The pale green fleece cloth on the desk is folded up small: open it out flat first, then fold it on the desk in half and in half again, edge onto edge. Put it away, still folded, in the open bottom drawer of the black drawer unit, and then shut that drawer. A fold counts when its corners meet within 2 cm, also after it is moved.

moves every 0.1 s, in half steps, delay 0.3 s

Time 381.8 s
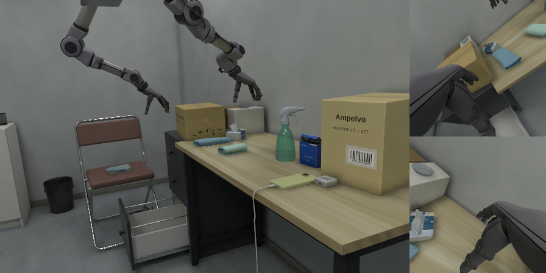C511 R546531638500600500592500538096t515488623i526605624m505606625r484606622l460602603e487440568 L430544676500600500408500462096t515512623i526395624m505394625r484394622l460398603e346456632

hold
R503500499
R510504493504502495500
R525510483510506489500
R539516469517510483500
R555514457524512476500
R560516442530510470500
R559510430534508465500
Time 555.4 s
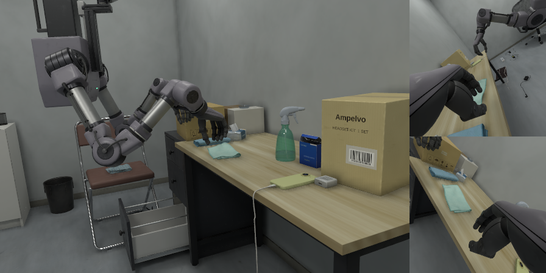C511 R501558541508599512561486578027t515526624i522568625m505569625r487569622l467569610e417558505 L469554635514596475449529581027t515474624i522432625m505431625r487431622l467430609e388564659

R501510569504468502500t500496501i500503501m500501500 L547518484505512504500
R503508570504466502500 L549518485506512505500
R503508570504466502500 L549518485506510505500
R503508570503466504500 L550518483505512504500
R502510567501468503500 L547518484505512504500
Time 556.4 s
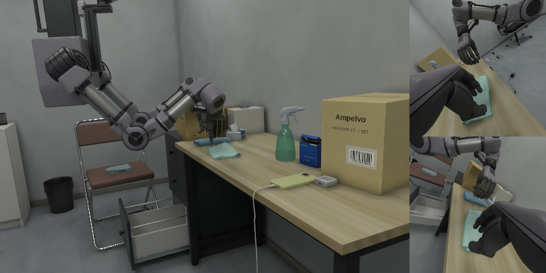C511 R502563576495598518509483598028t515525625i522569626m505568625r487569622l467569610e431552540 L494563628500598481465518592028t515474624i522432626m505432625r487431622l467431609e416551642

hold
R503514508496496500500 L506514492504506500500
R505532518490492498500 L512530484511512501500
R506548529484486497500 L521548474517516501500
R507556536480484495500 L523556469522520501500
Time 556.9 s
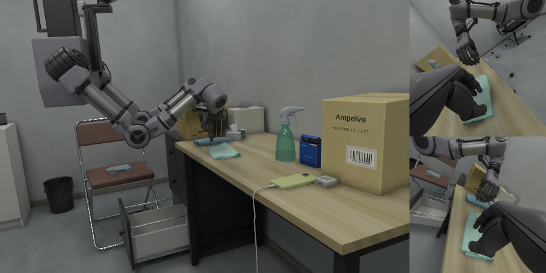C511 R502564578494598517506483598028t515525625i522569626m505568625r487569622l467569610e433550542 L495564627499598482466517592028t515474624i522432626m505432625r487431622l467431609e418550642

R507554532482484496500 L520556472520518500500
R504550524486488496500 L515550478514514498500
R501544512493494497500 L508544488507508499500
R499538506 L503538495503502499500
R499530502 L501530498
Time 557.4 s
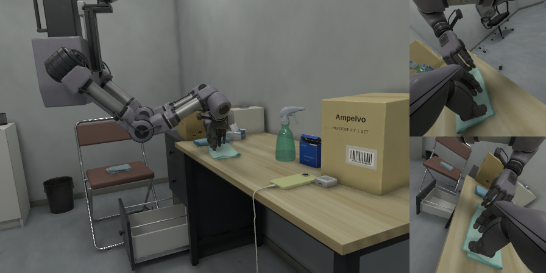C511 R504577585496600502493497600028t515525625i522569626m505568625r487569622l467569610e433547553 L500577621496600497480502598028t515474624i522432626m505432625r487431622l467431609e423545632

R500522500t500503500i500498500m500498500r500498500l500498500 L500522500t500499500i500502500m500501500r500503500l500502500
R499512502t500506500i499494500m500495500r500495500l501495500 L501512498t500496500i499506500m500504500r501506500l501505500
R498506504t500506500l501495500 L497510496
R497506505t500506500i499494500m500496501r500495500l501495500 L498508495t500496500i499506500r500506500l501505500
R497506505t500505500i499494500m500496501r500495500l501494500 L497508496t500496500i499506499m500502501r501506500l501505500
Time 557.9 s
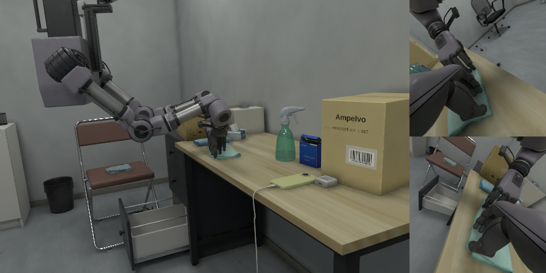C511 R504585586497600501491499600026t515526625i522568626m505567625r487568622l467568610e433547555 L501584620497600499483501598026t515474624i522433626m505433624r487433622l467432609e424544631

R498506504t500505500i499494500m500496501r500495500l501494500 L497508496t500496500i499506500m500502502r500506500l501505500
R498506504t500506500i499494500m500496501r500495500l501494500 L497508496t500496500i499506500r501506500l501505500
R498506504t500506500i499493500m500496501r500495500l501494500 L497508496t500496500i500505500m500502502r501506500l501505500
R496506505t500506499i499493499m500496500r500494500l501494500 L497508496t500496500i499506500m500502502r501506500l501505500
R496506505t500507499i499492499m500496500r501494500l501494500 L498508495t500495500i499506500m500502502r501506499l501505500
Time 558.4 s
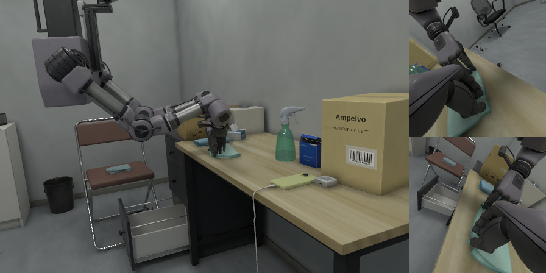C511 R504585588497600501491499600010t515534625i521559626m505560625r488560622l469559610e432546556 L501584618498600499483501598012t515468624i521442626m505440624r488441622l469440609e423544630

R496506505t500508499i499492498m500496500r501494500l501494500 L497508496t500495500i499507499m500502502r501506499l501506500
R496506503t500503499m500496501r501494499l501495500 L496508498t500495500m500502502r501506500l501506500
Ri500497499m500496501r501494499 Lt500493499i500505498m500502501l501505500
R498506499499500502500m500496500 Lt500497499m500503501r500504500
Rt501510498i500496499m500500499 Lm500501501
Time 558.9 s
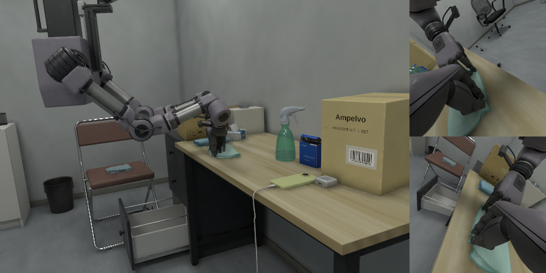C511 R504584589497600501491499600002t514536626i521552626m505554625r489552622l471551610e432546557 L502584617498600499483501598002t515465625i521449626m505447624r489448622l471448610e424543629

R497508496t502516496i499493498m500499499 Lt501490497m500499500
Rt502521493i499490496m500498498 Lt501483495i499507498m500500499
Rt502521493 Lt502479493i499509497m500501499
hold
Lr500503498
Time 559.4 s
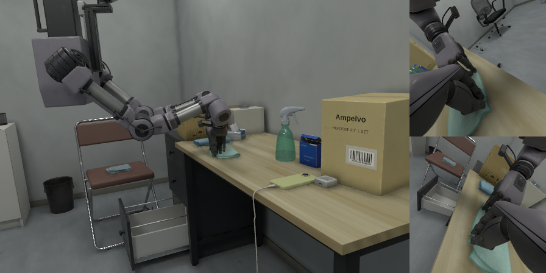C511 R504584590497600500491499600001t514536626i521552626m505553625r489548621l472548610e432546557 L502584616498600499483501598001t515465625i521450625m505449624r489452622l472451610e424543628

R498504499 L496506505
R501490498502504501500 L498494504496496503500
R507472499505506503500 L502476505495492502500
R513452500510508502500 L508454506491490500500
R521436499513510501500m500497499 L514436507488488501500
R523430498513512501500 L518430508487486500500
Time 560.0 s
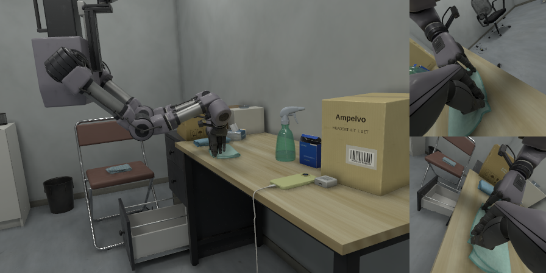C511 R504584589497600501492499600000t514537626i521551626m505552624r489548622l472548610e433546557 L502584617497600498482501598000t515464625i521450625m505448624r489454621l472451610e424543629

R523428498512512503500i499490496 L516430508487486500500
R522428499512510503500 L515428509487486500500
R524424500512510503500 L519424511489488499500
R523422502512510503500 L522420510489490499500
R525416503510512502500 L524416511489490499500
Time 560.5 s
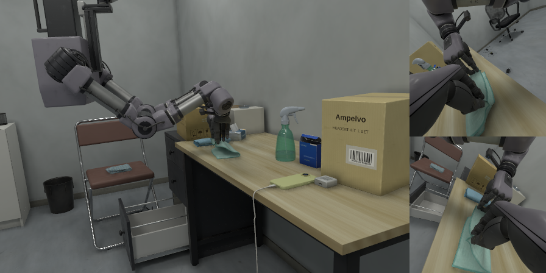C511 R509568590495599511501489599000t514537625i521551626m505552625r489547621l472548610e437543554 L505568618498599488471511595000t514463625i521450625m505447625r489454621l472452610e426542633

R524418505510510502500 L524418511491490500500
R524416505510510502500 L524416511491488500500
R525416503510510502500 L525416512489488499500
R525418503508510502500 L523420513489490499500
R521436503508510502500 L517436510493492501500
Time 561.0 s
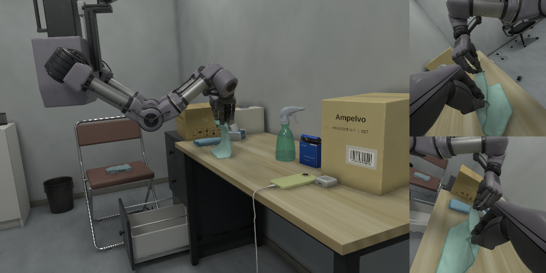C511 R515547591494598521511480597000t513537625i521551626m505552625r489547621l472548610e445535551 L510547620500598479462520590000t514463625i521450626m505446625r489454621l472452610e432535638

R514452502506508501500 L514452509496494500500
R506474501 L507474503
L502492501498498499500
hold
hold
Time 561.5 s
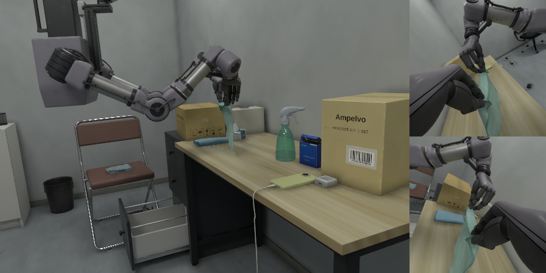C511 R521528592495596528519473594000t513537625i521551626m505552625r489547621l472548610e451527549 L516528623502596472454526585000t514463625i521450626m505446625r489454621l472452610e437526643

hold
hold
hold
L500500500
hold
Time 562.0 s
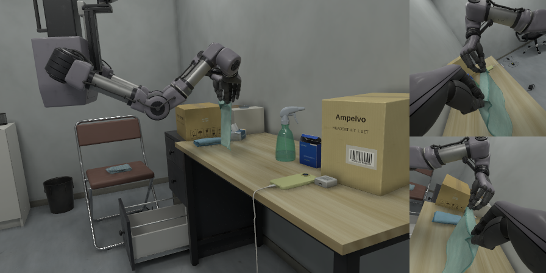C511 R521527592495596529520473594000t513537625i521551626m505552625r489547621l472548610e451526549 L516527623503596471454527584000t514463625i521450626m505446625r489454621l472452610e437526644

hold
hold
hold
hold
hold
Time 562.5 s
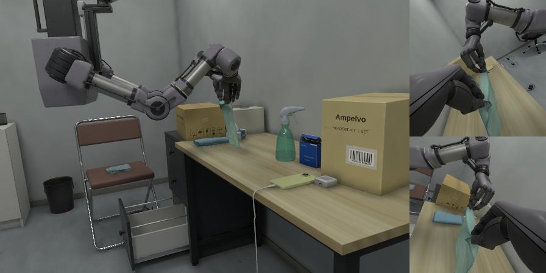C511 R521527592495596529520473594000t513537625i521551626m505552625r489547621l472548610e451526549 L516527623503596471454527584000t514463625i521450626m505446625r489454621l472452610e437526644

hold
hold
hold
hold
B502499502
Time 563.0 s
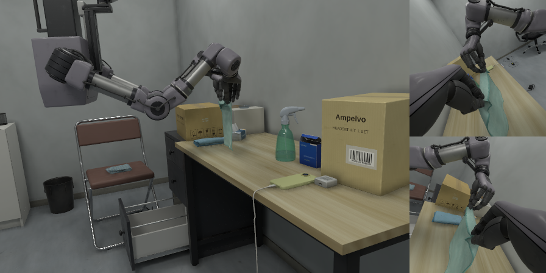C511 R521527592495596529520473594000t513537625i521551626m505552625r489547621l472548610e451526549 L516527623503596471454527584000t514463625i521450626m505446625r489454621l472452610e437526644

B509494508
B520485518
B532477528
B542471536
B549468541
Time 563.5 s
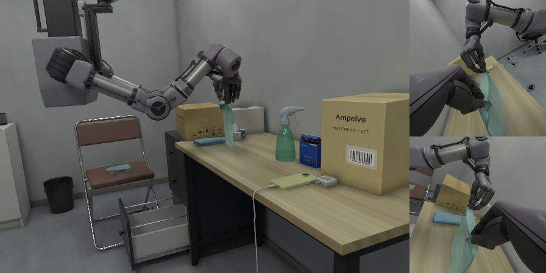C511 R522527593494596529519473594000t513537625i521551626m505552625r489547621l472548610e453526550 L517528624503596471453527584000t514463625i521450626m505446625r489454621l472452610e438526644

B552466544
B549467542
B543471538
R496502498 Lt503482494 B535476531
B525482522
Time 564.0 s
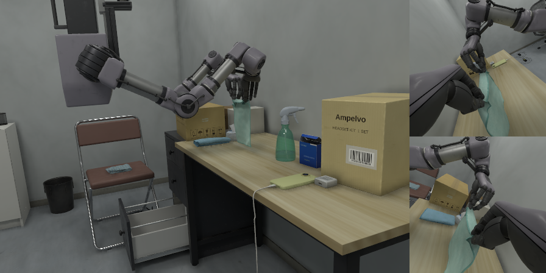C511 R544527603491596527506473596000t513537625i521551626m505552625r489547621l472548610e481526551 L535527633507596472442527577000t514463625i521450626m505446625r489454621l472452610e454526643

B513491511
hold
hold
hold
hold
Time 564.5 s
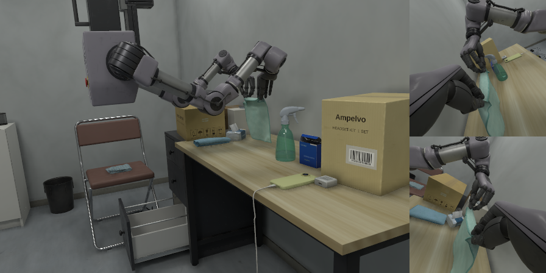C511 R561526613488596526496473596000t513537625i521550626m505552625r489547621l472548610e502526555 L549527642510596472435527571000t514463625i521450626m505446625r489454621l472452610e466526643

hold
hold
hold
hold
hold
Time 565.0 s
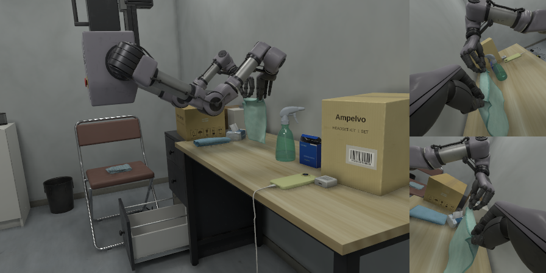C511 R559527613488596527497473596000t513537625i521551626m505552625r489547621l472548610e502526555 L548527642510596472435527571000t514463625i521450626m505446625r489454621l472452610e466526643

hold
hold
R492512498 L492512498
R484528497502498501500 L484526497499502497500
R475544493503496499500 L474542494499504497500
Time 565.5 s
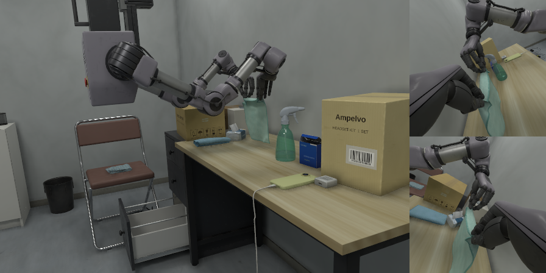C511 R559527613488596527497473596000t513537625i521551626m505552625r489547621l472548610e502526555 L548527642510596472435527571000t514463625i521450626m505446625r489454621l472452610e466526643

R467554489503494499500 L468552492499506497500
R461558489504494500500 L461558489497506496500
R455560483504496500500 L454560485497506496500
R448562480504496500500 L447564482496504498500
R442564477506494501500 L443564480495504497500
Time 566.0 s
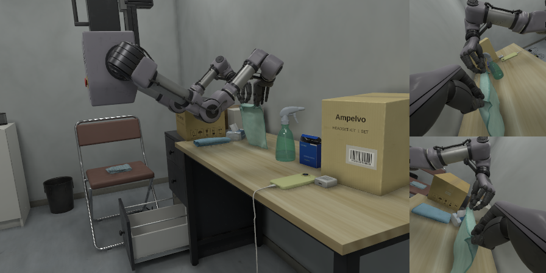C511 R555535612488595528494471596000t513537625i521551626m505552625r489547621l472548610e497534554 L543535641511595472437529572000t514463625i521450626m505446625r489454621l472452610e462534642

R442564477506494501500 L441564479495504496500
R443566476506496501500 L439564478495506496500
R441564475506496501500 L440562477495506496500
R441560475504496500500 L442560477495504496500
R442556477503496499500 L442558477497504496500
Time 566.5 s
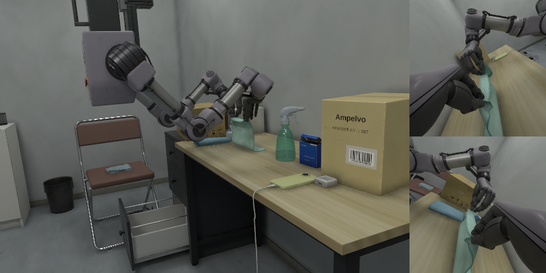C511 R541551607487594532490467594000t513537625i521551626m505552625r489547621l472548610e484550548 L529551636513594468441533574000t514462625i521450626m505446625r489454621l472452610e447550638

R444554478503496499500 L442556477
R444550478503496499500 L444550478501502498500
R445548476501498498500 L445548476501502498500
R444548478499498497500 L445548476501502498500
R444546478 L444546478501502498500
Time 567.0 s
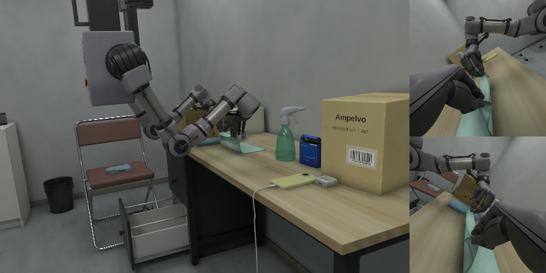C511 R525567600487593536487463592000t513537625i521551626m505552625r489547621l472548610e467562540 L513567630515592465445537575000t514462625i521450626m505446625r489454621l472452610e429562632

R451540482501498498500 L451538482
R465530486501498498500 L465528486501502498500t502483494r500499500
R481516489t503512496i500497499m500502500r500505501l499505500 L481516493t502490496i500502499m500499499r499494501l499495500
R495504491t502497499i501512502m500511501r499511501l497516501 L490504502t501504499i501490501m500490500r498483502l496482502
R499500493t502487499i502518500m500517500r498521501l496518500 L493500506t501513500i502484500m500486500r498479501l496482500
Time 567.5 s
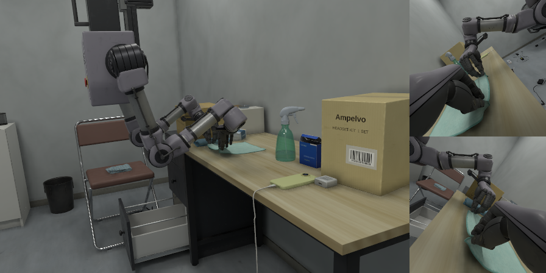C511 R511579594488593536484462591000t513537625i521551626m505552625r489547621l472548610e450568535 L499579624517592466447538576000t514462625i521450626m505446625r489454621l472452610e414568625

R497500492t502485499i502520500m500515500r498517500l496517500 L492500503t501516500i502480500m500486500l496483499
R495500491i502516499r499511499l498509499 L492500503i502484499r499490499
R497500492t500495500i501507499r499506499l499506499 L491500505t500505500i501492499m500496500r500495500
R497500492i500501499 L493500506
R499496493r500502500 L493496506l500499500
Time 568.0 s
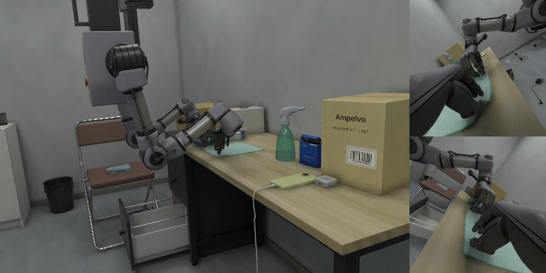C511 R508581592488593536484462591022t515528624i522564627m505567625r488565622l468566610e447569532 L496581623517592466448538577021t515472625i522438626m505433625r488435622l468434610e409569624

R503480493497502501500 L497480507501500503500r500499500
R513460495496502500500 L506460511503498504500
R531442499493504501500 L523442522504496506500
R549436503493504501500t500501500i500499500r500499500l500499500 L540438532506496507500t500499500i500501500m500501500r500501500l500501500
R569448512491502500500 L559450539507496508500
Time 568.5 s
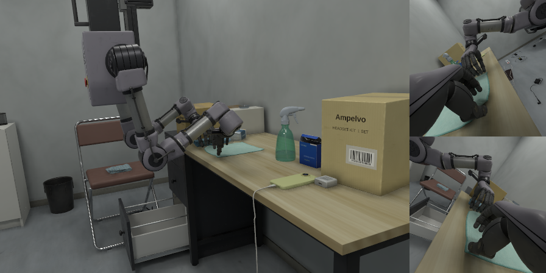C511 R508580590488593535484463592032t515523624i523570625m505570625r487571621l467571609e447569530 L493580625516593466448537577032t515477625i523430626m505430625r487430622l467429609e408569627

R581466520487502499500m500499500 L572464540510498507500
R587476525487502499500t500504499 L581474540510498507500t500499500
R587480527487502499500t500501500i500499500r500499500l500499500 L583480541510498507500i500501500m500501500r500501500l500501500
R587482527487502499500t500504499 L581482540510498507500
R581482525488502497500t500499500m500499500 L577482538511500505500t500499500
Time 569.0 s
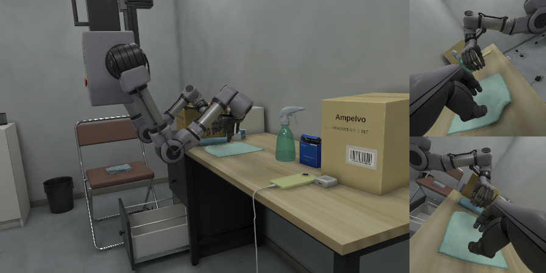C511 R522567591489595528487470595031t515524624i522569625m505570625r487570621l467571609e465564536 L505567633512595472443529577031t515476625i522431625m505430625r487430622l467430609e425564634

R568484521490500498500t500502500 L564484532509500504500
R551488515493500497500t500506499i500497500m500498500 L547488522507498503500
R527494508t501512497i500494499m500497499 L525494512
Rt500498500i500500501m500500501
R498502499i500502500m500501500
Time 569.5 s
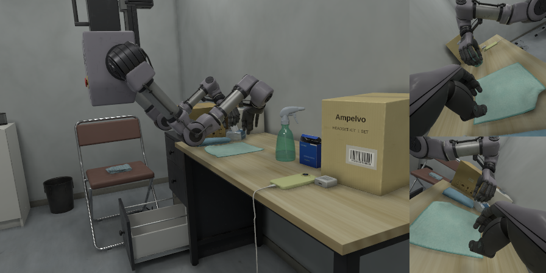C511 R544562598490598518487481597027t515526624i522569625m505569625r487569621l467570609e484551546 L525562644506598480441519579029t515475625i522432625m505431625r487431622l467430609e446551639

Rt499491502
R504502502m500501500 L502502501
R509516513496496498500 L514518498505504503500
R517534525491488496500 L529536496509510504500
R529552542486482493500 L545552493515516505500
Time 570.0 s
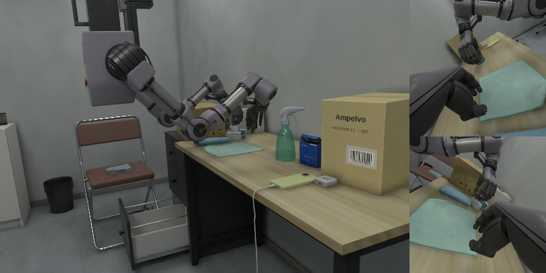C511 R547561599491598516487483598026t515527624i522568625m505568625r487569621l467570609e487548547 L528561645505598482440517578028t515475625i522432625m505431625r487431622l467430609e449548640

R536562550482478492500 L553562496519518507500
R532564546482478492500 L547564493517518506500
R522560537486482493500 L538560494515516505500
R512552521492490494500 L522552495
R505544509 L510542498
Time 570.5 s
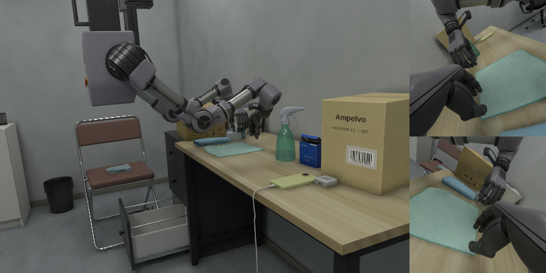C511 R553571606493600506476492597028t515525624i522568625m505569625r487569621l467570609e491540555 L536572645499600491448507585028t515475625i522432625m505431625r487431622l467430609e457541637

R499532502 L500532500
R497524501t500502500m500498500r500499500l500498500 L498524499501500498500t500498500i500502500m500501500r500502500l500502500
R501514503t500505500i500496500m500495500r500496500l501495500 L502514496t500495500i499505500m500504500r500505500l501505500
R500508504 L503508495
R496508505m500496500r500496500l501496500 L499508493t500495500i500505500m500504501r500505500l501505500
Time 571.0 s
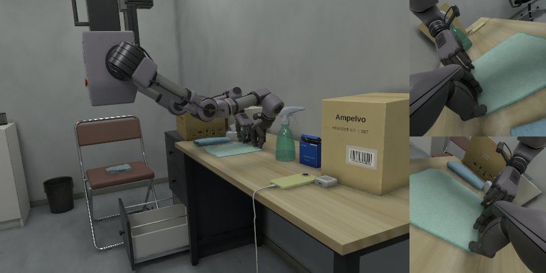C511 R556584611497600499467500594028t515525624i522568625m505569625r487569621l467570609e495531560 L542584644496600498454500589028t515475625i522432625m505431625r487431622l467430609e462534636

R494508504t500505500i500496500m500496500r500496500l501496500 L499508493t500495500i499506500m500504501r500505500l501504500
R494508504i500496500m500496500r500496500l501496500 L499508493t500495500m500504501r500505500l501504500
R493508506t500505500m500496501r500496500l501496500 L499508493t500494500i499506500m500505500r500505500l501504500
R493508506t500506499i500496500m500496500r500496500l501496500 L499508493t500494500i499506500m500505500r500505500l501504500
R493508506i500496500m500496500r500496500l501496500 L499508493t500494500i499506500m500505500r500505500l501504500
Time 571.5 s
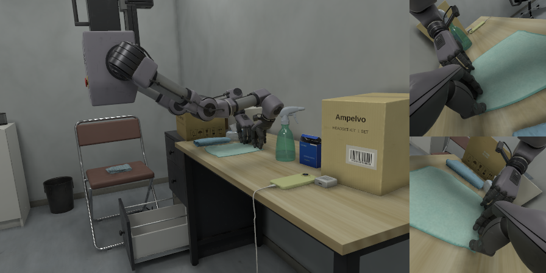C511 R556585613497600499467500595020t515528624i522564625m505563625r488564621l468564609e495531561 L543585643497600498454500589018t515471625i522438626m505437625r488438622l469437609e463534635

R493508506t500506499i500496500m500496500r500496500l501496500 L499508493t500493499i499506499m500505500r500505500l501504500
Rt500504500i500496500m500496500r500495500l501496500 L496508494t500493499i499506499m500505500r500505500l501505500
R495506502i500497501m500497501r500495500l501496500 Lt500493499i499506499m500505500r500505500l501505500
Rt500504501i500497501m500496501r500495500l501496500 Lt500498499m500505500r500505500l501505500
Rt500505500i500496500r500495500l501496500 L496510498i500506499m500506500r500505500l501505500
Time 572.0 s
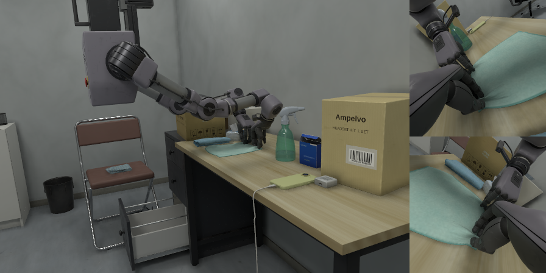C511 R556585614497600499467500595007t515534624i521557625m505556624r488558621l470558609e495530562 L544585642497600498454500589004t515464625i521446626m505445625r489445622l470443609e463534635

Rt500506500i499494499m500495500r500495500l501495500 Lm500504500l501505500
Rt500508499i499494499m500494500r500495500l501495500 Lt501489498m500501499
Rt501504499m500499499 Lt502482495i500505498m500501498
R495510496t501511497m500497498 Lt502478493i499507497m500502498
Rt502517494i499492497m500495497 Lm500504498
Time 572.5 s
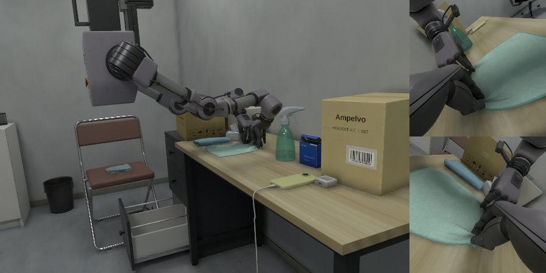C511 R555585615497600499467500594001t514537625i521553626m505552626r489550622l471552609e495530562 L544585641498600498454500589001t514466625i521451625m505450626r489452622l471450609e463533634

Rt502522493i499490496m500494498
Rt502521493 Li499508497
L494508499t502480493
R488494492505502504500 L486494496496498500500
R479476488509504504500 L478476494490498498500
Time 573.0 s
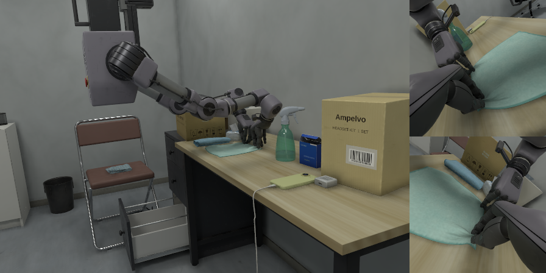C511 R555585615498600499467500595000t514538625i521552626m505550626r489547622l472548609e495530562 L544585641498600499454500589000t514464625i521450625m505449625r489453622l472452609e463533634

R471452482514506507500 L469452490486496493500
R465434479521508507500 L465432490482494492500
R464424477523508508500 L461424489478494490500
R460424477522508510500 L456424486476494491500
R456424477524508511500 L452426484476494491500
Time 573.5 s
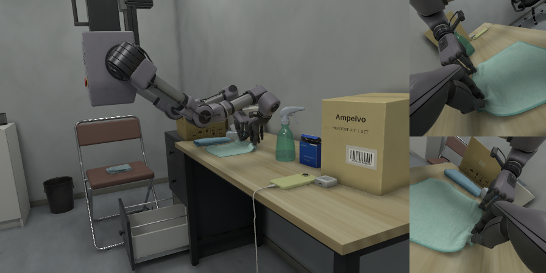C511 R551578613494600507471492595000t514539625i521552626m505550626r489547622l472548609e491537559 L539578640501600491452508588000t514464625i521450625m505449625r489453622l472452609e459539634

R452430475524508511500 L450428483477494492500
R445432472520506509500 L443430480479496493500
R437432469516502508500 L438434478483500494500
R431434468515500505500 L430436476485502495500
R429440467515498505500 L426440474486500493500
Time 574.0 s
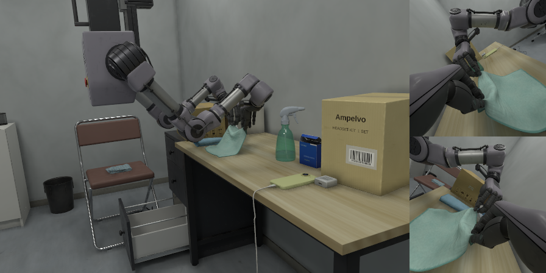C511 R539558607488595528479470593000t514539625i521553626m505550626r489547622l472548609e483549550 L528558635511596473449529581000t514463625i521450625m505449625r489453622l472452609e448550635

R423442466514498507500 L420442472486500493500
R423446466514498507500 L420446472485502495500
R423444466514498507500 L420444472485502495500
R427446468514498507500 L424444473485502495500
R436452472513498506500 L434452476486502496500
